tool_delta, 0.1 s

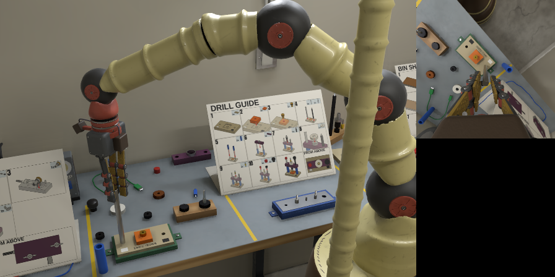R -252 575 877, 0 100 -1, -38 -1 -92, 21. Base. Camera 765, -1 44 90, 100 3 0

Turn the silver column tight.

R500500500500500500486 B500500500
